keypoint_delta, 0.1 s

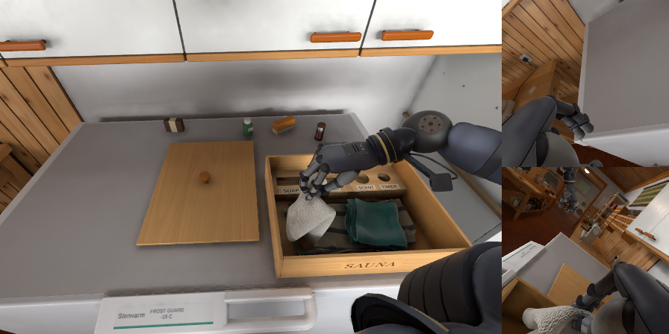R 122 374 298, -42 91 -2, -91 -42 -4, 3, tips 15 35 125, 25 52 126, 7 55 126, -10 43 56, -22 42 51. L -534 369 74, 0 100 0, 45 0 -89, 36, tips 15 -22 124, 24 -73 126, 7 -72 125, -10 -40 66, -21 -40 59. Base. Head -27 45. Camera 545, -1 71 71, 100 1 0

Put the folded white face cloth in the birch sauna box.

R506543500496498501504501501t506546473i491474487m498478486r500500500l500499501 L500500500502500497498500505t500500500i500500500m500500500r500500500l499500500 B500500500 E500500
